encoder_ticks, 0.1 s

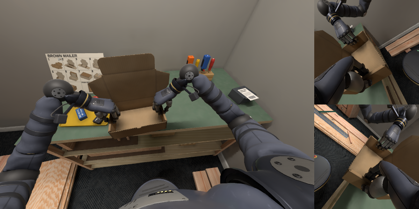R joints 44 38 -34 115 86 -93 -30, 431 -116 1053, -2 -1 -100, 2 100 -1, 5, tips 15 37 124, 21 56 125, 4 57 125, -12 57 122, -28 56 110. L joints 41 34 -27 114 83 -98 -33, 436 129 1054, -1 0 -100, -1 100 0, 5, tips 15 -36 125, 21 -56 126, 4 -57 125, -12 -57 122, -27 -56 110. Torso joints 766. Base. Head -13 49. Camera 126 -16 1475, 64 -15 -75, -23 -97 0
2553,2477,1663,3357,3024,995,1711,5,15,37,124,21,56,125,4,57,125,-12,57,122,-28,56,110,2516,2437,1737,3347,2996,930,1677,5,15,-36,125,21,-56,126,4,-57,125,-12,-57,122,-27,-56,110,766,0,0,2048,1896,2602

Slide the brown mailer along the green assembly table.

2552,2477,1664,3359,3022,997,1714,0,16,51,119,20,47,122,4,54,123,-13,55,121,-27,54,109,2514,2439,1739,3349,2997,930,1678,0,17,-55,118,20,-45,122,4,-53,123,-12,-54,121,-26,-53,109,766,0,0,2048,1897,2602
